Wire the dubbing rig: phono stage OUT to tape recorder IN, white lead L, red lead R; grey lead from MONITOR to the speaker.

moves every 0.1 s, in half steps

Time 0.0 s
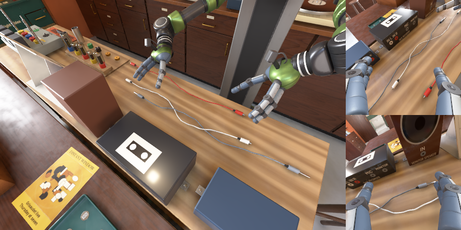C553 R468601371448551431433527570126t500425646i512574647m488574647e558541453 L547590329426564477494528596126t500575645i512426647m488426647e637543396

R501498502 L501498502
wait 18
R501494502 L503496501
R501486502e500486500 L503486501e500486500
R503478501e500478500 L501478502e500478500
R503478501e497476499 L501478502e500476500
hold
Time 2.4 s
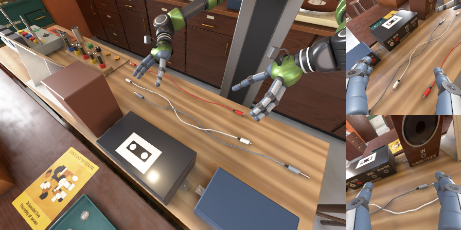C553 R468598371448551431433527570126t500425646i512574647m488574647e558538453 L547587329426564477494528596126t500575645i512426647m488426647e637540396

R501496502
hold
hold
hold
R497498499501496502500t500508500i500492500m500492500 L507500501498500496500t500491500i500509500m500509500
R494498496504492505500t500512500i500488500m500488500 L514500502496500493500t500488500i500512500m500512500
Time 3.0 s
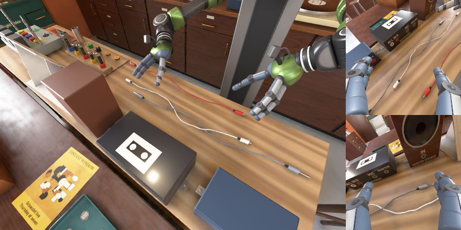C553 R468597371448551431433526569126t500427646i512571647m488571647e557538452 L547587329427564477494528596126t500573646i512428647m488428647e637539396

R488498493510484511500t500511500i500489500m500489500 L527504500494498487500t500489500i500511500m500511500
R482498491513476514500t500510499i500490499m500490499 L536506500493498481500t500489500i500511500m500511500
R477498489518470518500t500511500i500489500m500489500 L546510498493498477500t500489500i500511500m500511500
R475500490520466519500t500511500i500489500m500489500 L550512498491496473500t500489500i500511500m500511500
R475500494523466520500t500512500i500488500m500488500 L554516496490496471500t500489500i500511500m500511500
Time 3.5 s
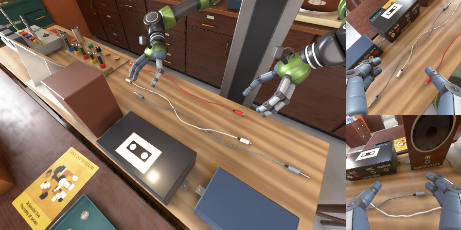C553 R465597369454552428421514560093t500444646i512554647m488554647e550539449 L554588329435571474497533594093t500556646i512446647m488446647e639540399

R478502500523466520500t500511497i500489496m500489496 L554518496489496470500t500489497i500511496m500511496
R481502503525466519500t500511492i500489491m500489491 L555516498490496471500t500489493i500511492m500511492
R485502505525468519500t500513486i500487485m500487485 L555514498490496471500t500488486i500513485m500513485
R488500508528468520500t500512487i500488488m500488488 L555510498490496471500t500488486i500512487m500512487
R491498509528468522500t500511492i500489493m500489493 L555508498489498470500t500489491i500511492m500511492
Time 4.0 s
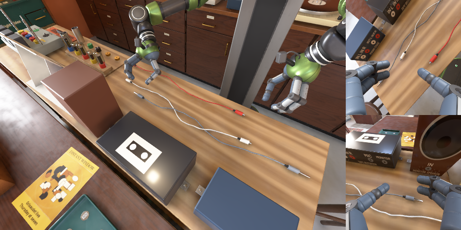C553 R460598369465560428407490536049t500466633i512532633m488532633e541540445 L567592327454582465503540592050t500535633i512468633m488468633e641540402

R495498509527468523500t500510496i500490497m500490497 L555506499489498470500t500489496i500510497m500510497
R499496507527470523500t500509499i500494499m500494499 L556506501491498469500t500490499
R504494507525470523500i500494499m500494499 L555510499490496471500t500494500i500505500m500505500
R504492505525470523500t500505500i500495500m500495500 L555514498490496471500t500495500i500505500m500505500
R506490504525468523500t500505497i500496498m500496498 L552524497490494471500t500497498i500502499m500502499
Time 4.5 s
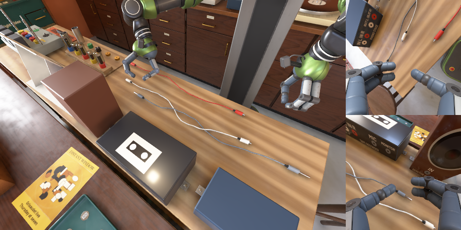C553 R460598370470568433405471512028t500477630i512522630m488522630e537540444 L578594327472587459510545589028t500523630i512478631m488478631e642540404

R505490502525468523500t500502500i500498500m500498500 L548532494489494470500t500490495i500507497m500507497
R505490502525468523500t500506497i500496499m500496499 L546542493489496470500t500497498i500502499m500502499
R504490500525470523500t500499501i500501501m500501501 L545548491489496470500t500493497i500505498m500505498
R503490501525470523500t500499501i500500501m500500501 L540550491489496474500t500504503i500499502m500499502
R503492501527470523500 L534546492490498476500
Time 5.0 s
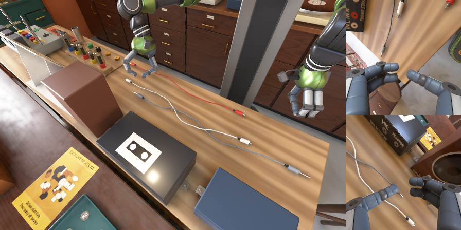C553 R461596371473575440414453480021t500481629i512519630m488519630e536540443 L590604324495587451518549585015t500515627i512483629m488483629e643540404

R499494503527468523500 L526536494493498481500
R499498503527470523500 L519524497496500487500
R498504505527470523500 L511512499496500493500i500499500m500499500
R499510507527470523500
R498516510528470524500 L503500501
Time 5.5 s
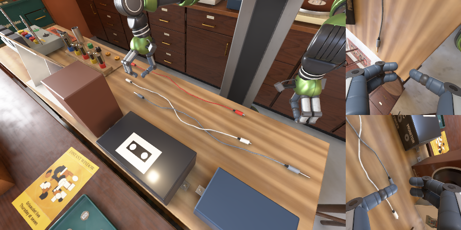C553 R460597371472581449429447454022t500480629i512519631m488519631e534540441 L593609323504585448523550584022t500520629i512481631m488481631e642540403

R502524513526470525500
R503532516526470525500
R506540517523470524500
R507542519522470523500
R509540518519472520500
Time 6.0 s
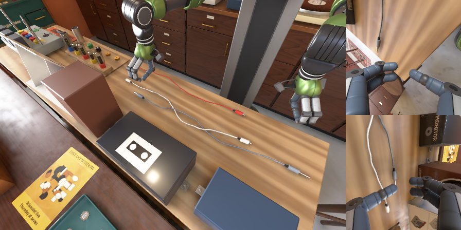C553 R460604375467585459455448428022t500480629i512519631m488519631e536540441 L593609323504585448523550583022t500520629i512481631m488481631e642540403

R508532516514478515500
R506522513510486511500
R505512506
hold
hold
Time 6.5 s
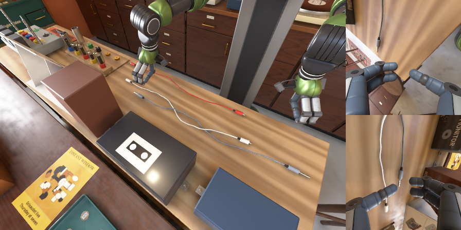C553 R461609377465585461467450420022t500480629i512519631m488519631e537540443 L593609323504585448523550583022t500520629i512481631m488481631e642540403

hold
hold
hold
R502498504
L504498503
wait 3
B500500499
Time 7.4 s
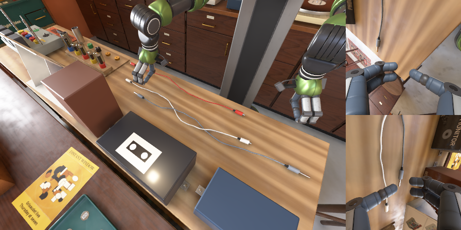C553 R461609377465585461467450420022t500480629i512519631m488519631e537540443 L594609323504585448523550583022t500520629i512481631m488481631e642540404

B504499490
B512498473
B520497454
R496502497500498500500 B524496442
B526495438
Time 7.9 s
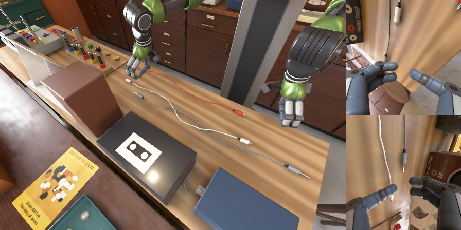C553 R454609386462585464459450424022t500480629i512519631m488519631e534540444 L580609320499585447530551581022t500520629i512481631m488481631e634540393

B525495441
B521497452
B513498469
hold
hold
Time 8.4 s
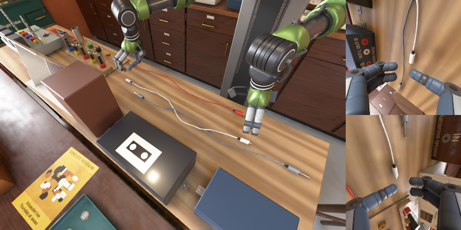C553 R439610402457585471448450431022t500480629i512519631m488519631e530540446 L553609316491585449544550575022t500520629i512481631m488481631e621540381

hold
hold
hold
hold
hold
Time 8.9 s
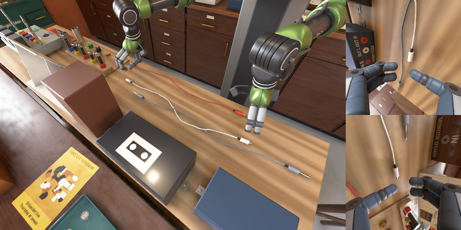C553 R440609401457585471448450431022t500480629i512519631m488519631e530540446 L554609316490585448543550575022t500520629i512481631m488481631e621540381

hold
hold
hold
hold
hold
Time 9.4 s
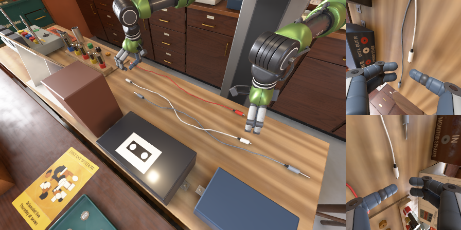C553 R440609402457585471448450431022t500480629i512519631m488519631e530540446 L554609316490585448543550575022t500520629i512481631m488481631e621540381

R499506498505500496500 L499506498505500497500
R500512496512500492500 L496512497511500495500
R501522493522500485500 L494524496521498488500
R499530489528500480500 L493534495530498483500
R498538487532500475500 L489540492535498481500
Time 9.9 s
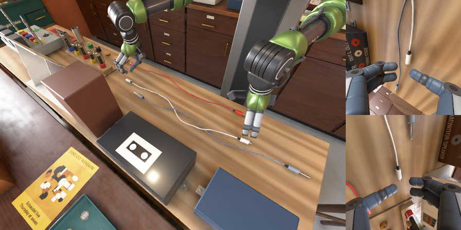C553 R440613401463591480445461426022t500480629i512519631m488519631e523539442 L553613316496590457545540580022t500520629i512481631m488481631e615540376

R498540487534502474500 L489540492535500481500
R499538489531502476500 L492538493530500483500
R500534491526500481500 L496534497522500487500
R501532497518500487500 L500530500514498493500
R503528501512500492500 L503528501509500496500
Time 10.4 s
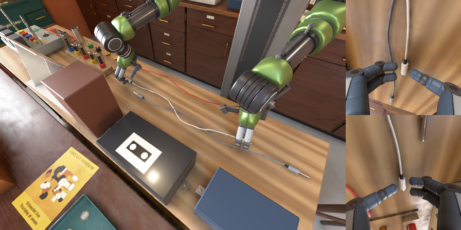C553 R439622399479598501440488421022t500480629i512519631m488519631e508535430 L551622314507597477548517586022t500520629i512481631m488481631e602537365

R504522503505500496500 L503522501
R503516501 L503516501504500498500
hold
hold
R502504499500500500500 L500504500
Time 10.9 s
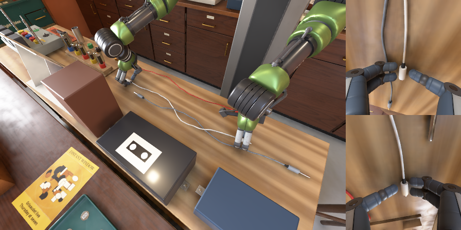C553 R439625399481598503440491421021t500481628i512519631m488519631e505534428 L552625315509598480548513586021t500519628i512481631m488481631e599535362

Rt500498502 L500504500t500502502
hold
R501502497t500497502 Lt500503502
R501498497
R498496496500502500500t500497502 Lt500503503
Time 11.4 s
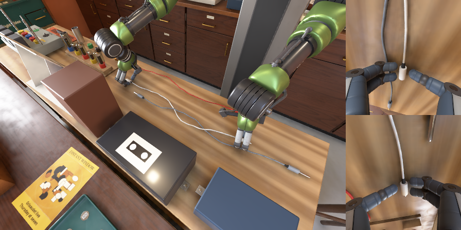C553 R439625399481598504440491421022t500480629i512519631m488519631e504533428 L552625315509598480548513586021t500519628i512481631m488481631e599535362

R498496496t500498502 Lt500503503
Lt500504503
R502504499
R503508501 Lt500504503
hold
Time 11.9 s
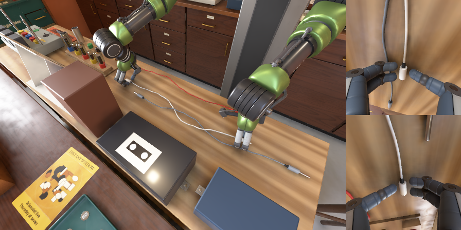C553 R439624399481598504439491421023t500479629i512519631m488519631e504533427 L552624315509598480548513586022t500519629i512481631m488481631e599535362

Rt500500501
Lt500504503
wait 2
R502508499t500504501i500495500m500495500 L501508502t500497501i500505500m500505500
Rt500505500 Lt500496501
Ri500495500m500495500 Lt500496501i500505500m500505500
R499504498t500504501i500495500m500495500 L499504498t500496501i500505500m500505500
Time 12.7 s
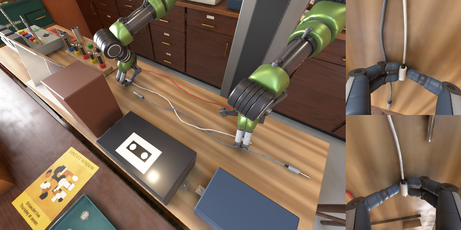C553 R439625399481598504439492421013t500484628i512515631m488515631e503533427 L552625315509598480548513586013t500515628i512485631m488485631e599535362

Rt500503501i500495500m500495500 Lt500497501i500505500m500505500
R499500498t500501501i500495500m500498500 L499500498t500502501i500502500m500505500
R502496499495500504500t500502499i500497498m500497498 L500496500495500503500t500494497i500505497m500505497
R504492500492500506500t500511493i500492494m500491494 L501490502491500504500t500492495i500506496m500505496
R508480498486498512500t500518486i500486490m500486490 L499478503484502508500t500493497i500504498m500503498
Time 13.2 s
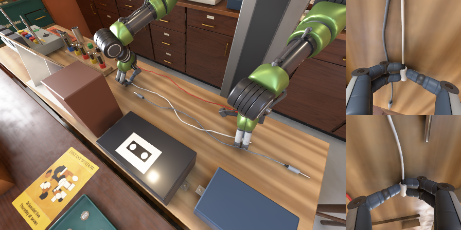C553 R439625398480598502439489421007t500487628i512511630m488511630e505534428 L551624314508597478548515586007t500512628i512489630m488489630e600536364

R513468494483496515500t500515489i500489493m500489493 L497468504478504511500i500505498m500504498
R522462482478492520500t500511494 L495462498473510513500
R531462467477486522500m500488494 L493464490470518512500t500494497i500506497m500506497
R537468448478478524500 L490470480470526511500i500507497
R542472435479472526500 L489474472469530509500
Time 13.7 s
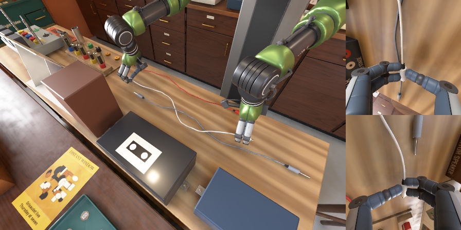C553 R443617393467593486448469420004t500490626i512511630m488511631e519538437 L549617313497592460554535576006t500512628i512488631m488489631e609539372

R544476427479470526500 L487476469470534508500t500492496i500508496m500507496
R546476426478468524500 L486476467471534510500
R549478427477468522500t500511494i500488493m500488493 L489478470472536511500
R551478428477466520500 L490478471473536513500t500491495i500509495m500509495
R553480427475466517500 L492480470476538514500
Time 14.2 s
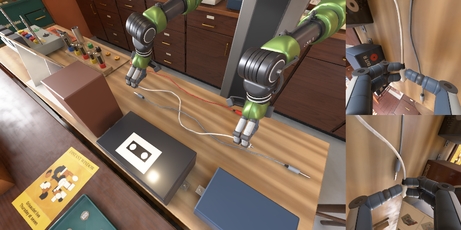C553 R453612376457582463475450417004t500490626i512511630m488511631e530540444 L546612305478580445567554551006t500511628i512488631m488489631e615540377

R554482424474464515500t500513492i500486492m500486492 L492482470478538515500i500510494
R556484423475464512500t500512492i500487492m500487492 L494484470481538516500
R557486425476464510500t500512493 L496488473484540517500t500490494i500511493m500510494
R560488428478462506500 L497488475486540518500
R562490432479460503500 L501492479490542516500t500489494i500512493m500511493
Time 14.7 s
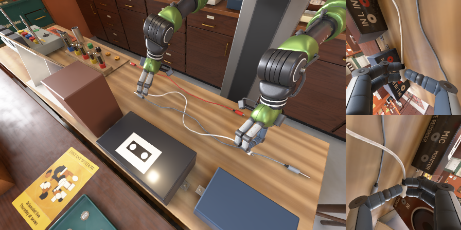C553 R465609358464570438502434425004t500490626i512511631m488511631e534540449 L544609299452568445571567522005t500511627i512488631m488489631e621540381

R567494436483458502500t500511494i500488493m500488493 L502492481494544514500
R568496438484458499500 L505496484495544512500
R568498440487456497500 L506500486498544510500t500489493i500513491m500512492
R567500441489456496500 L507502488499544507500
R567504445494454496500 L505504488501546506500
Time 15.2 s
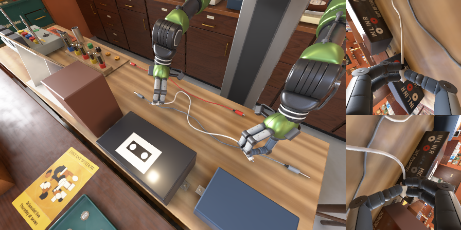C553 R480608344487562423524426437004t500490626i512511631m488511631e533540449 L544608295431562463567574496005t500510627i512488631m488489631e622540383

R567508447498454496500 L507506492502546504500
R566508448500456496500 L508510494503546501500
R566510448502456495500 L507510492504546498500
R563510447503456496500 L506510490504546498500
R561512448505454496500 L504512489505546496500t500489494i500514491m500514491
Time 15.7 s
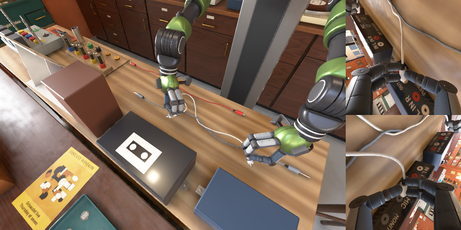C553 R495610332515562423542425448004t500490626i512511631m488511631e530540441 L545610294422562491562575475005t500510626i512488631m488489631e618540376

R559514447505454497500 L504514489504546494500m500513491
R556514446508456498500 L501514488503546492500m500514491
R555516444509456500500 L500514487503546492500
R553514445509458500500t500512492i500487492m500487492 L499514485503546492500
R544514449509462500500 L497514486503540492500t500490495m500513492
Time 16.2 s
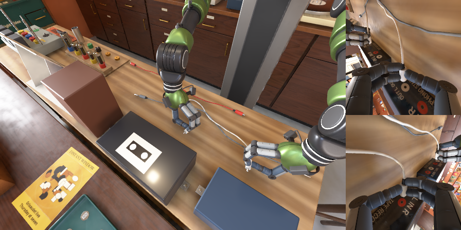C553 R508614319540566436556427461004t500490626i512511631m488511631e524537425 L545614291427565519554573457004t500510627i512489631m488489631e612538363

R532510457506470499500t500512493 L495512485504532494500
R515508468504480500500t500511494i500488493m500488493 L493508486502520495500
R505504478 L492504488501512497500
R497502488500496500500 L494500492
R495500494500498500500 L493500495
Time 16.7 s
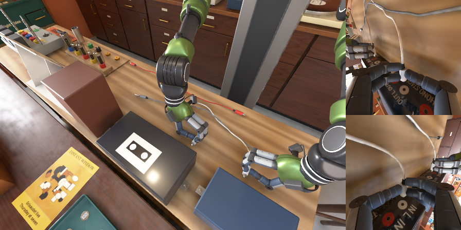C553 R512616312549567445562428467004t500490626i512511631m488511631e521533413 L544616288433567532548572450005t500510627i512489631m488489631e607535353

hold
hold
L501498502
R501498502
hold
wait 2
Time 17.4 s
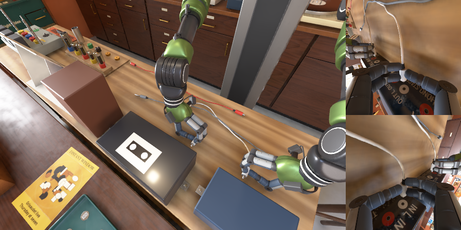C553 R512616312550568445562428467004t500490626i512511631m488511631e521532412 L543616287433567531548572450005t500510627i512489631m488489631e607534352

L499498503
R499498503
hold
Lt500490496i500514490m500513491
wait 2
R497498499 L497498499
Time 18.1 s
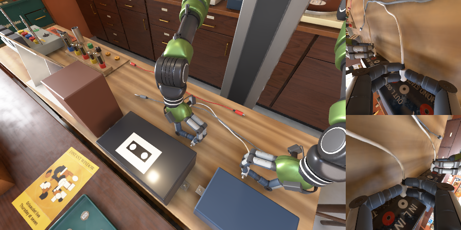C553 R511616312549568445562428467004t500490626i512511631m488511631e521532412 L543616287433567531548572450005t500511628i512489631m488489631e607534352

R495498494498500501500 L492498493498502501500
R488498486496502502500 L488498484
R486500480 L486498480496504502500
R484500481 L485498478
R487498482498500501500 L487498482
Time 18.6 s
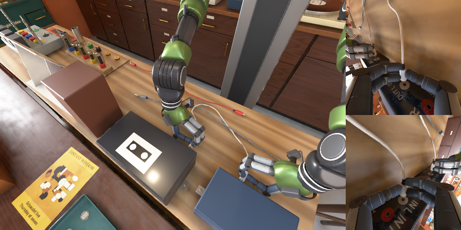C553 R509616308549567444562428468004t500490626i512511631m488511631e519530408 L541616284433567532547571448005t500511628i512489631m488489631e605532348

R491500491 L490498489
R496498495 L493498495
R496498497 L496498497
R493498495 L495498494
R490498489 L490498489t500488494i500516488m500515489
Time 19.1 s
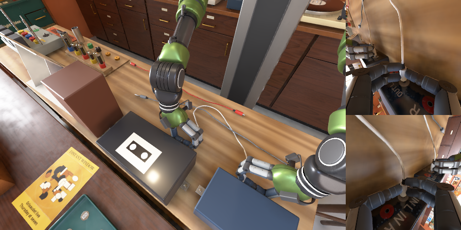C553 R508616306549567444562428468004t500490626i512511631m488511631e518529406 L539616282433567532547571448005t500510628i512489631m488489631e603531345

R488498484t500513491i500486491m500486491 L486498485t500486492i500517487m500517488
R484496481t500515490i500484490m500484490 L483496479t500485491i500519486m500518487
R483496479t500517488i500483489m500483489 L482496478
R482496478 L481496476
R481496476 L480496477t500483487i500517489m500517489
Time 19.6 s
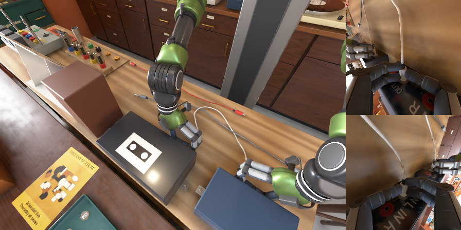C553 R506616305549567444562428468004t500490626i512511631m488511631e516526401 L538616280433567532547571448004t500510627i512489631m488489631e601529341

hold
hold
hold
R488496486 L487496486
R490496489 L490496489
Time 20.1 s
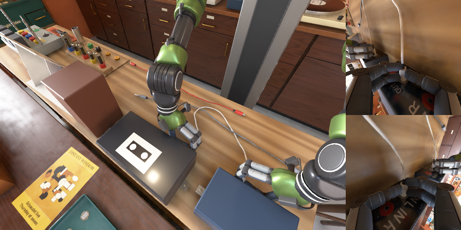C553 R506617305549567444562429468004t500491626i512511631m488511631e516526401 L538616280433567532547571448004t500510626i512488631m488489631e601528340

R496498495 L493496495
R498498501 L498496501
R502498504 L500496504
R503498505 L501496506
L501496506
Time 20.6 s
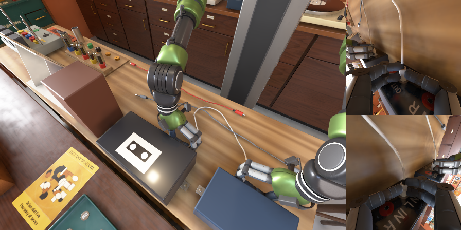C553 R506617305548567444562428468004t500491626i512511631m488511631e517528403 L538616280433567532547571448004t500510626i512489631m488489631e602530343

R503498505
hold
Rt500515490i500484490m500484490
Rt500512493i500487492m500486492
Rm500487492
R500500504t500507496i500492494m500491494 L500498504t500489492i500512492m500511492
R499500503t500497501i500501498m500501498 L499498503t500500499i500501497m500501497
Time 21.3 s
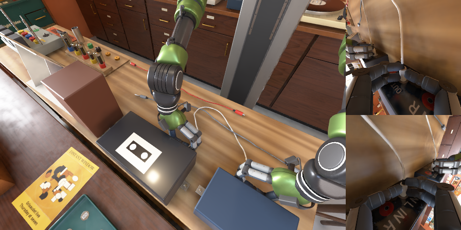C553 R506616305548567444562428468004t500490626i512511631m488511631e517528404 L538616280433567532547571448004t500510626i512488631m488489631e602530343

Rt500490503i500507499m500507499 Lt500509503i500493500m500493500
R502498504t500489504i500508500m500508500 L502498504t500511504i500492500m500492500
R503496510t500491503m500507500 L507494505t500511504i500492501m500492501
R502490517t500497501m500503500 L512490507t500505501i500497500m500496500
R499482530i500501500 L524484508t500501500m500499500
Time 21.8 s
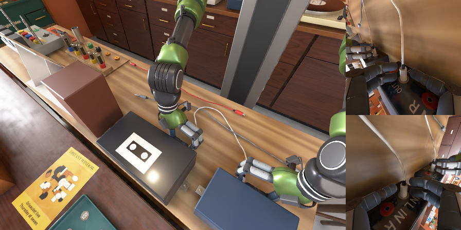C553 R507616306548567444562428468023t500479630i512519630m488519630e518529406 L539616281433567532547571448024t500522630i512480631m488481631e603531344

R494476538500502500500 L532478511t500499500
R490474552498506501500 L537474515501496502500
R482474562499514503500 L537474524499490503500t500499500
R474476578497524504500 L531478536498478505500
R465478587496534506500 L526482549498468505500
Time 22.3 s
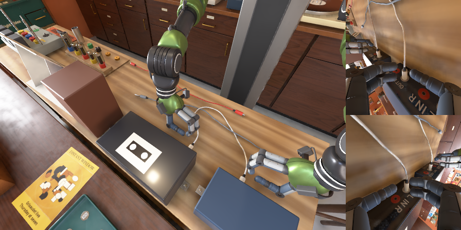C553 R504612315545567441561429465023t500479630i512519630m488519630e522535421 L546611283431567529548572449023t500521630i512481631m488481631e609535354

R459482594495542507500 L522484558499462507500
R456484595495546507500 L520484564497460508500
R455486598496546506500 L518486565497458508500
R453486599497546508500 L517488565497456508500
R454488601499546507500 L516488564497456508500
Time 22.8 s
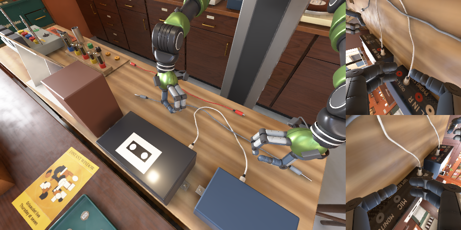C553 R494608335520567429551431449023t500479630i512519630m488519630e531540443 L550608295423563506557573463023t500520630i512481631m488481631e619540377

R452488602499546507500 L516490564496456506500
R450490603501546506500 L516490564495456504500
R448490603502546508500 L514490564497456504500
R449492605503546505500 L514492564497456504500
R448494608504548505500 L514494564498456501500
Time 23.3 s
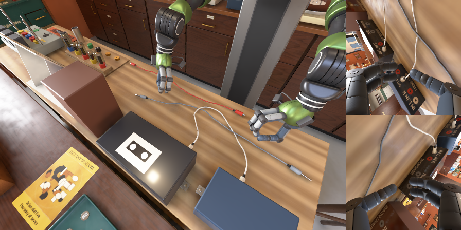C553 R481605360489568427532433433023t500479630i512519630m488519630e540539459 L553606310424560476564575484023t500520630i512481631m488481631e631538396

R446498611507548501500 L513496563499456498500
R443500615507546501500 L510496562501456497500
R441502616508546498500 L508498561502458495500
R442504618510544497500 L508502561502458495500
R441508616511544495500 L507504559505458493500
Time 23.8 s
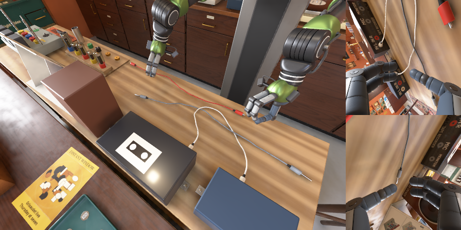C553 R468606385465571439506437422023t500479630i512519630m488519630e550537464 L556605323438562453568573506023t500520630i512481631m488481631e645535399

R441512616509542491500 L506506557507458492500
R439514612508542489500 L502508555511458490500
R440514610507540488500 L501512553513458489500
R442514604507536488500 L499514552517460489500
R447516600506532486500 L498516550520462490500
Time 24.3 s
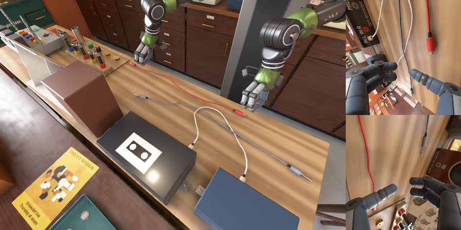C553 R455608410455578456477442422023t500479630i512519630m488519630e553537456 L557608335459570442567567533023t500520630i512481631m488481631e647536390

R450516594505530487500 L497516548522464491500
R450516589504530485500 L496518546523464493500
R455514585502528486500 L497518544524466495500
R458514578503526487500 L497518539524468495500
R468510562502520490500 L497514530521474497500
